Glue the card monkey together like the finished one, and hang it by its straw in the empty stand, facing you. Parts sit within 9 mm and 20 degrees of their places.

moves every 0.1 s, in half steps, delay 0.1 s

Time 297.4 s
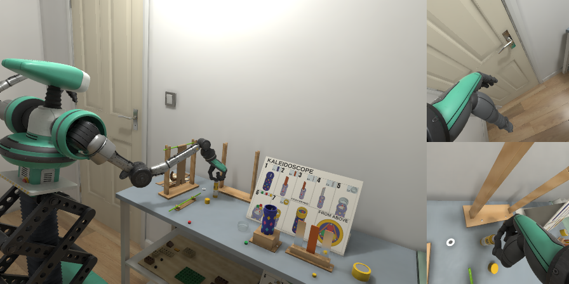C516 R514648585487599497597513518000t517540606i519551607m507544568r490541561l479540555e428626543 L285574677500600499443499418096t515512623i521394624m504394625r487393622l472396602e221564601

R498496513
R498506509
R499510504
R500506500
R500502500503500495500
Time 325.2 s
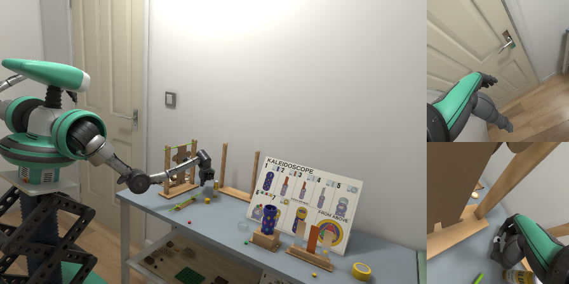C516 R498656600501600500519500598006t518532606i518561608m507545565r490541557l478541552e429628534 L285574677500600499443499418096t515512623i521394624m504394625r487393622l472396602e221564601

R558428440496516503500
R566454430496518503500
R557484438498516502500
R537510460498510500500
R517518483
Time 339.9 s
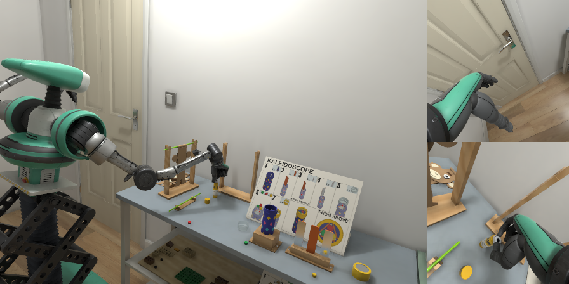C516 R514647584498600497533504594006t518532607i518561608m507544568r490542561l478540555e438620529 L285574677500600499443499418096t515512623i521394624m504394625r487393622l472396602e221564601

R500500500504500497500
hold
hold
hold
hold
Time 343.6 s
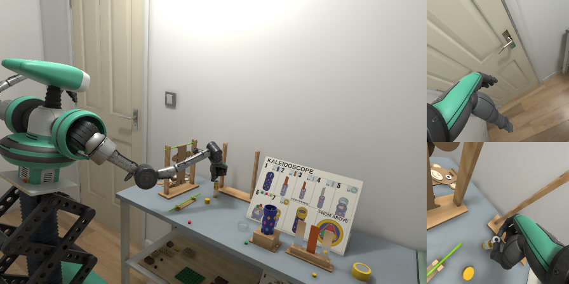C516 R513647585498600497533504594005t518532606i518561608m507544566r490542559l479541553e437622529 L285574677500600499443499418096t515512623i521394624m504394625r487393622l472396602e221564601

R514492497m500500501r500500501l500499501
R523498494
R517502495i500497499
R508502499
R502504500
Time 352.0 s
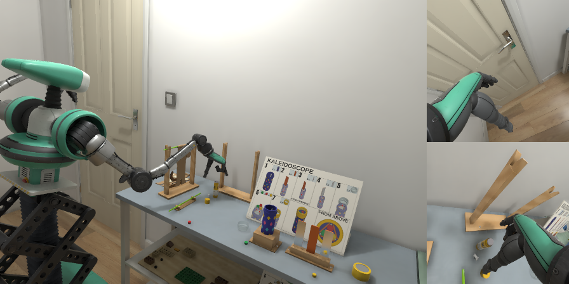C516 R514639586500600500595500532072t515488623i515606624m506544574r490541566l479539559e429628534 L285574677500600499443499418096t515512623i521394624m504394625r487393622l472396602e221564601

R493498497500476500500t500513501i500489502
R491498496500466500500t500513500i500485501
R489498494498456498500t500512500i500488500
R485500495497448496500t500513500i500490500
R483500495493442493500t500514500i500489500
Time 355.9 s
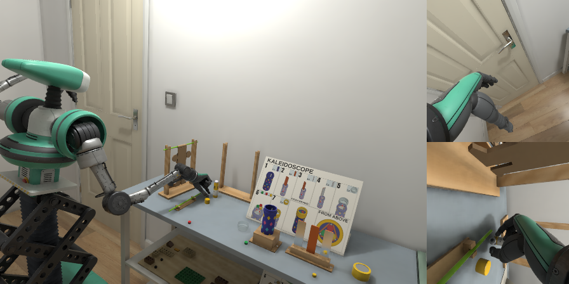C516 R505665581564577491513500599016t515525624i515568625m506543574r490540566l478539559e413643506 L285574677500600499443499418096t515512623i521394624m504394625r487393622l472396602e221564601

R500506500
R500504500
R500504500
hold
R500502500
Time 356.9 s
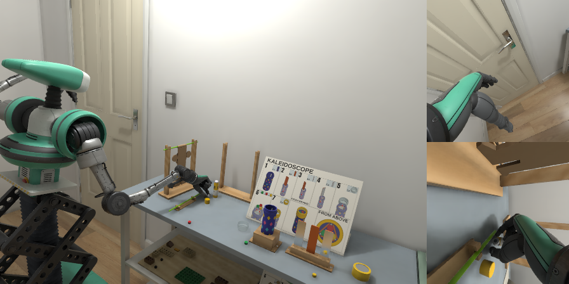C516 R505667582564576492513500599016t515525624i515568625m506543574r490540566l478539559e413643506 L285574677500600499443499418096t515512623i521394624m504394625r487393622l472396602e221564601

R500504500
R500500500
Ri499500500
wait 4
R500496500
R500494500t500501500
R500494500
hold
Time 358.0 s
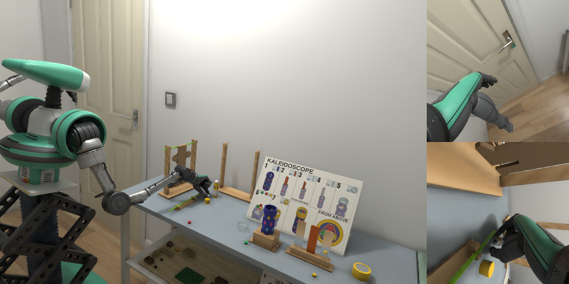C516 R505666582564577491513500599015t515525624i515568625m506543574r490540566l478539559e413643506 L285574677500600499443499418096t515512623i521394624m504394625r487393622l472396602e221564601

hold
hold
Rt500499500
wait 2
R500498498t500506500i501494500
Rt500506500
R500500498i501494500
Rt500505500i500494500
Rt500505500i500495500
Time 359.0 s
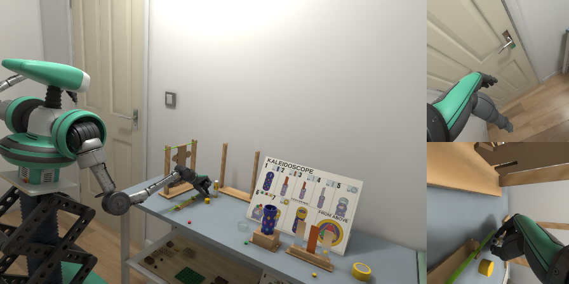C516 R505666581564577491513500599008t515530625i516563626m506543574r490540566l478539559e413643506 L285574677500600499443499418096t515512623i521394624m504394625r487393622l472396602e221564601

Rt500502499i500497499
Rt501506498i501494498m500500498r500500498l501500499
Rt501507497i501493497m500500497r500500497l501500497
Rt501509498i501492498m500500497
Rm500500497r500500497l501500497
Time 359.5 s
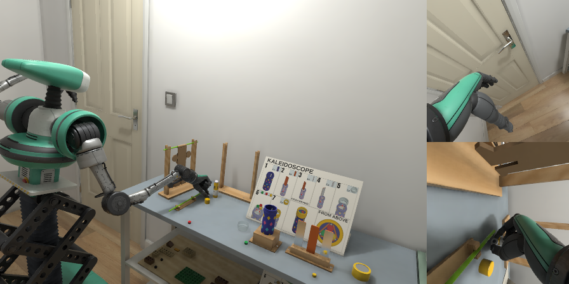C516 R505666581564577491513500599006t515531624i516560625m507544572r490540564l479539558e413643506 L285574677500600499443499418096t515512623i521394624m504394625r487393622l472396602e221564601

Rm500500497r500500497
Rm500500497l500500498
Rm500500497r500500497l500500498
hold
Rm500500497r500501498l500501498
hold
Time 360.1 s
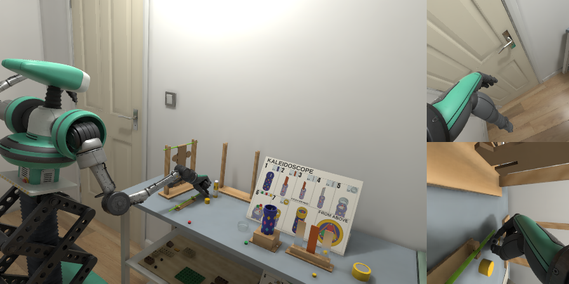C516 R505666581564577491513500599005t515532624i515560626m507544566r490541559l479540553e413643506 L285574677500600499443499418096t515512623i521394624m504394625r487393622l472396602e221564601

hold
R500496500m500501499r499501499l500501499
R500494500
R500492500
R500490500
R500486498
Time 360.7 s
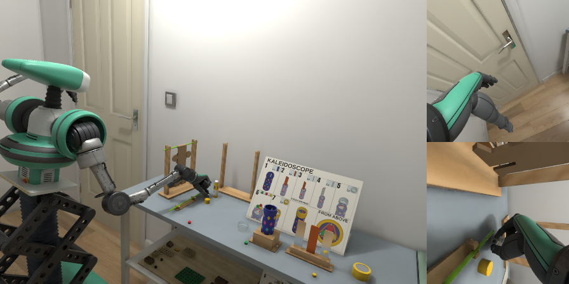C516 R504665581564577491513500599006t515532624i515560626m507545565r490542558l478541552e413643506 L285574677500600499443499418096t515512623i521394624m504394625r487393622l472396602e221564601

R500484498
R500480500
R500468500
R498434500
R498400500
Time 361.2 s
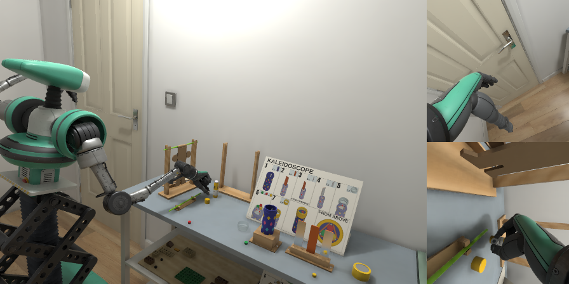C516 R504658581564577491513500599006t515532624i515560626m507545565r490542558l478541552e416641506 L285574677500600499443499418096t515512623i521394624m504394625r487393622l472396602e221564601

R500374498e542476518
R500364498
R500360500
R500360500
R498362500500502502500
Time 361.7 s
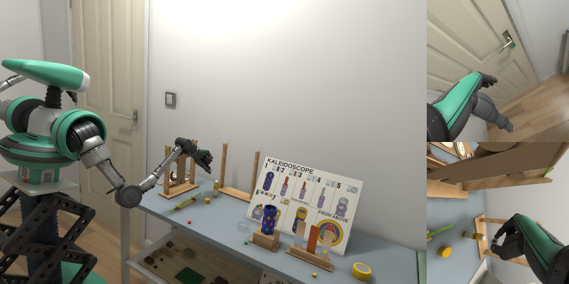C516 R505624581564576492513500599006t515532624i515560626m507545565r490542558l478541552e430632512 L285574677500600499443499418096t515512623i521394624m504394625r487393622l472396602e221564601

R497362505501504504500e560434550
R496366523502510510500e558422570
R493376548503518516500e554408590
R488398578507530525500e537402607
R484418599510538533500e515402619
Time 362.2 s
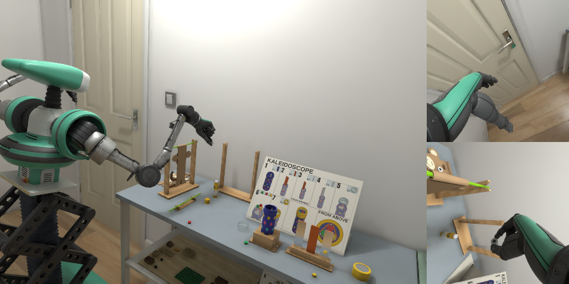C516 R503590588556582487523500597006t515532624i515560626m507545565r490542558l478541552e444610532 L285574677500600499443499418096t515512623i521394624m504394625r487393622l472396602e221564601

R479442612515542536500
R475464617519544535500
R471476613523546534500
R465480604527548534500
R456482590528548531500
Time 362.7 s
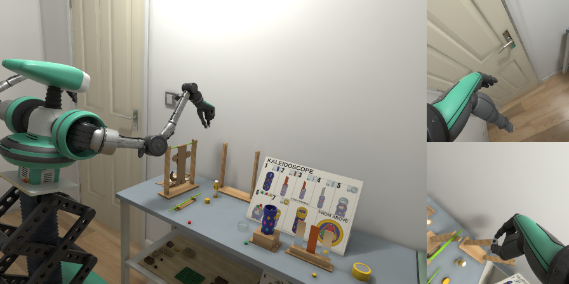C516 R495579617520597485559501581006t515532624i515560626m507545565r490542558l478541552e438589558 L285574677500600499443499418096t515512623i521394624m504394625r487393622l472396602e221564601

R447484575532546529500
R436484561533546526500e471498530
R428486548535546524500e483514516
R422490539536546520500e487532507
R417504534538546517500e491548498
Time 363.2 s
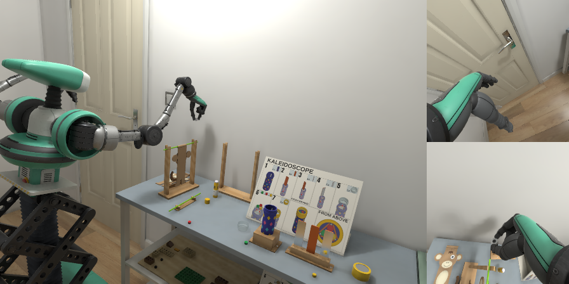C516 R478575635494599511587500549006t515532624i515560626m507545565r490542558l478541552e432589565 L285574677500600499443499418096t515512623i521394624m504394625r487393622l472396602e221564601

R420540529538544515500e493572485
R432582525533538512500e484596479
R454618517522524508500
R477634508509512504500
R493638503
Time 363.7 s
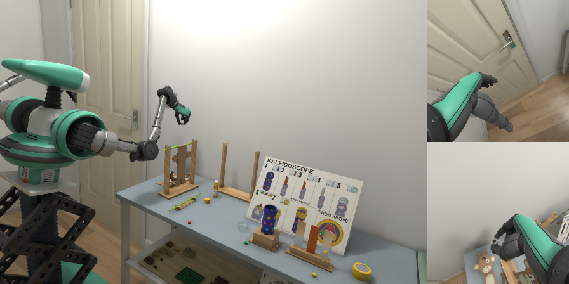C516 R462589642493592539598499520006t515532624i515560626m507545565r490542558l478541552e428607561 L285574677500600499443499418096t515512623i521394624m504394625r487393622l472396602e221564601

R498640502
R500640500
R500640500
R502638500
R502636500
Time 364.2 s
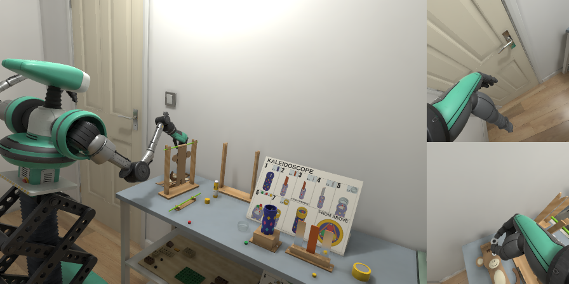C516 R460626643492591540598500518006t515532624i515560626m507545565r490542558l478541552e421628549 L285574677500600499443499418096t515512623i521394624m504394625r487393622l472396602e221564601

R500626500502500500500
R500610500
R500582500
R500554500
R500526500
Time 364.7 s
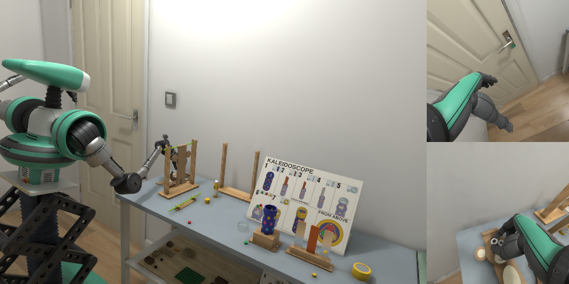C516 R461658643492591540598500518006t515532624i515560626m507545565r490542558l478541552e414638540 L285574677500600499443499418096t515512623i521394624m504394625r487393622l472396602e221564601

hold
hold
hold
hold
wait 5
R502504498
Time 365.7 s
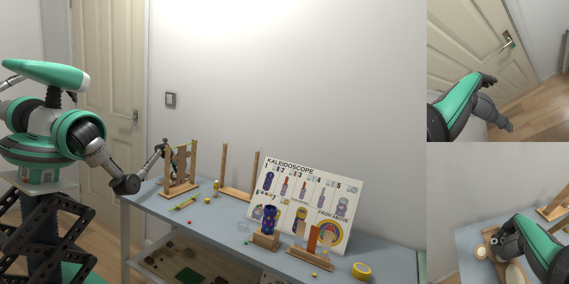C516 R461660643493591540598500518006t515532624i515560626m507545565r490542558l478541552e414638539 L285574677500600499443499418096t515512623i521394624m504394625r487393622l472396602e221564601

R502508498
R502512500
R502508500
R500506500
R500504500
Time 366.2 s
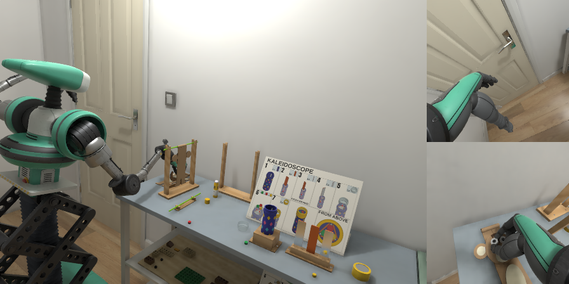C516 R461663643493591540598500518006t515532624i515560626m507545565r490542558l478541552e414638539 L285574677500600499443499418096t515512623i521394624m504394625r487393622l472396602e221564601

hold
R500502500
R500502500
R500502500
R500502498
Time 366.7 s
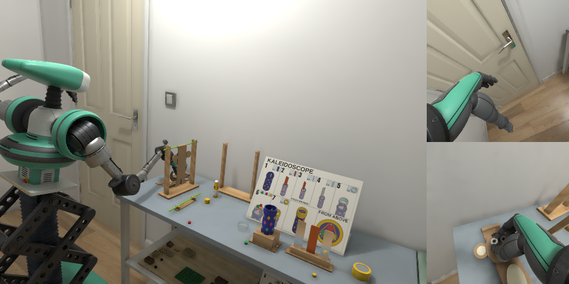C516 R461663643493591540598500518006t515532624i515560626m507545565r490542558l478541552e414638539 L285574677500600499443499418096t515512623i521394624m504394625r487393622l472396602e221564601

R500504498
R500500500
hold
hold
hold
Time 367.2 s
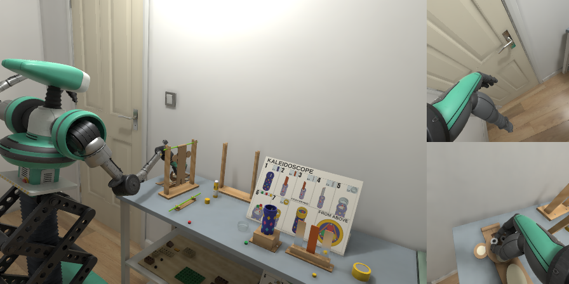C516 R461663643493591540598500518006t515532624i515561626m507545565r490542558l478541552e414638539 L285574677500600499443499418096t515512623i521394624m504394625r487393622l472396602e221564601

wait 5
R500502500
hold
hold
hold
Rt500503499i501496499
Rt499500500i500499500
Rt500499500i500501500
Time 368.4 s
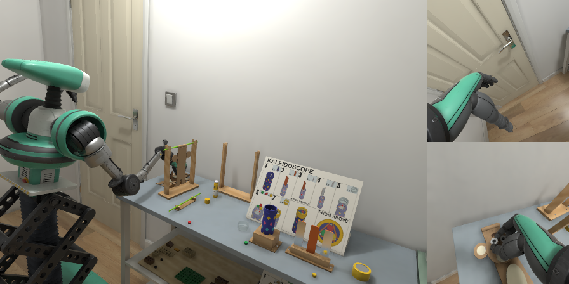C516 R461663643493591540598500518006t515532624i516561626m507545565r490542558l478541552e414638539 L285574677500600499443499418096t515512623i521394624m504394625r487393622l472396602e221564601

Rt500498500i500501500
Rt500497500i500502499
Rt500496500i500502499
R500500500t499494500i499505499m500500502r500500502l500499502
Rt499493500i499503500m500501504l500499504
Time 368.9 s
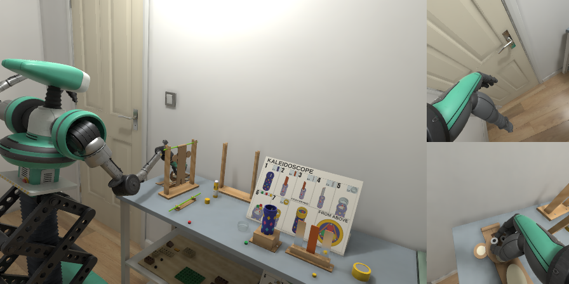C516 R461664643493591540598500518009t516530624i515564625m507545565r490542558l478541552e414638539 L285574677500600499443499418096t515512623i521394624m504394625r487393622l472396602e221564601

Rm500499506r500499506l500499503
Rm499500504
Rt499497501i500499500r500499505l501500502
Rm500500502r500500502
Rm500500502r500500502
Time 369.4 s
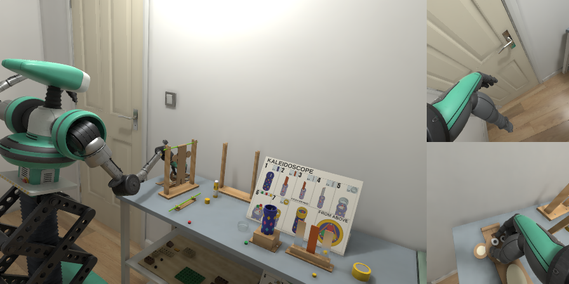C516 R461663643492591540598500518016t515525624i515567625m506544571r490540565l479540557e414638539 L285574677500600499443499418096t515512623i521394624m504394625r487393622l472396602e221564601

R500500500m500500502l500500502
R500498500t499499500m500500502
R500496500
R500492500
R500488500t500502500m500499501l501499501
R500488500t500503500
R500490500
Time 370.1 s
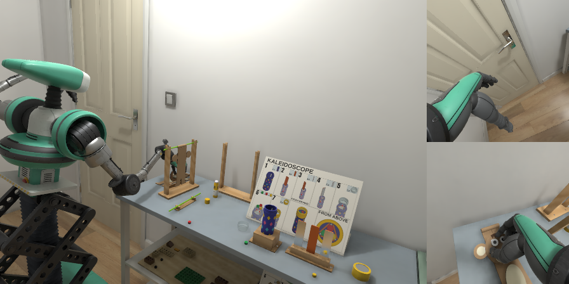C516 R461662643493591540598500518015t514525625i515567625m507544574r490540566l479539559e414638539 L285574677500600499443499418096t515512623i521394624m504394625r487393622l472396602e221564601

Rt500502500
hold
hold
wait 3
R491498498
R485498497
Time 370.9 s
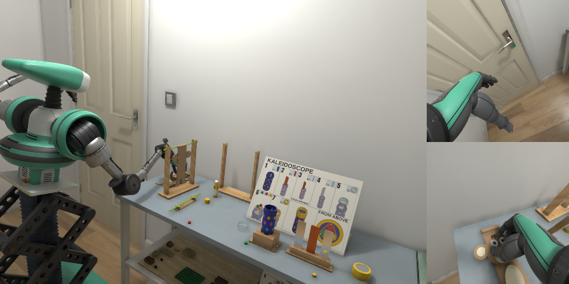C516 R460661642493591540598500518012t515528624i515566625m507543574r490540566l479539560e414638539 L285574677500600499443499418096t515512623i521394624m504394625r487393622l472396602e221564601

R481498495
R481500495
R485500497
R489500498
hold
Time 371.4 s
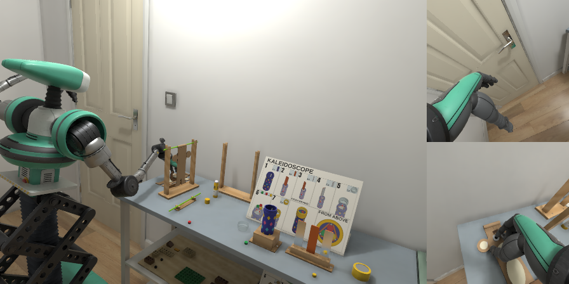C516 R457661642493591540598500518012t515528624i515566625m507543574r490540566l479539560e412639538 L285574677500600499443499418096t515512623i521394624m504394625r487393622l472396602e221564601

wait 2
R500500500
R500502500
R500504500
R500504500
hold
R500502500
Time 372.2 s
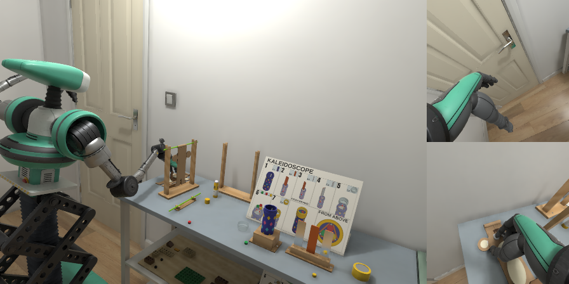C516 R456661642493591540598500518012t515528624i515566625m507543574r490540566l479539560e412640538 L285574677500600499443499418096t515512623i521394624m504394625r487393622l472396602e221564601

R500504500
hold
R500502500
R500502500
hold
R500500500
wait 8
R500502498
hold
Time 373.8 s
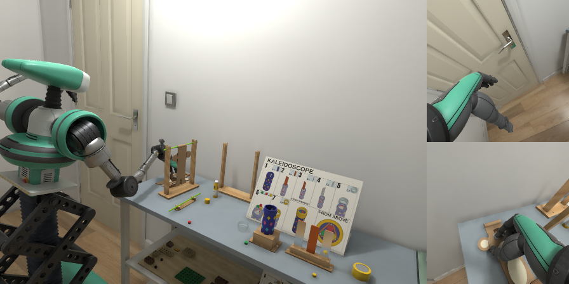C516 R456662642493591540598500518012t515528624i515566625m507543574r490540566l479539560e412640538 L285574677500600499443499418096t515512623i521394624m504394625r487393622l472396602e221564601

hold
hold
Ri501500500
hold
R500502500
Ri499500500
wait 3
R500500500
R502496502
R511496502
R519496505
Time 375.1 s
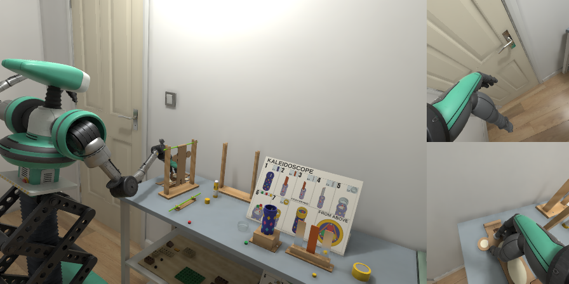C516 R456662642493591540598500518012t515528625i515566625m507543574r490540566l479539560e412640538 L285574677500600499443499418096t515512623i521394624m504394625r487393622l472396602e221564601

R521498504
R519502503
R513508502
R504510501
R498508500
